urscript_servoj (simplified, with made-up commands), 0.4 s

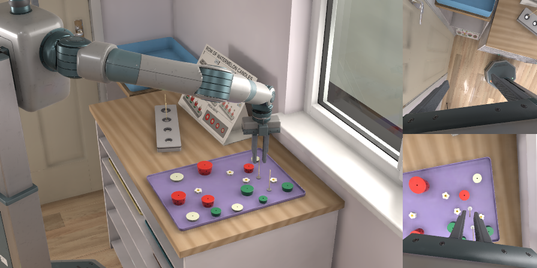R joints 82 65 -110 80 -88 62 -34, 575 -566 88, 0 1 -100, 75 -66 0, 24. L joints 23 100 -7 117 106 -100 26, 385 545 435, 0 0 -100, 0 -100 0, 128. Torso joints 883. Base. Camera -868 -1659 1238, 63 60 -50, 69 -73 -1
right: servoj([1.4230, 1.1299, -1.9254, 1.3899, -1.5395, 1.0752, -0.5871])
right: rq_move(208)
left: servoj([0.4092, 1.7505, -0.1266, 2.0487, 1.8544, -1.7449, 0.4553])
left: rq_move(0)
set_torso([0.883])
set_base([0.000, 0.000, 0.0000])

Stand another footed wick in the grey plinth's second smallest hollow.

right: servoj([1.4077, 1.1234, -1.9255, 1.3811, -1.5412, 1.0588, -0.5887])
left: servoj([0.4100, 1.7508, -0.1274, 2.0489, 1.8545, -1.7449, 0.4553])
set_base([0.000, 0.000, 0.0003])
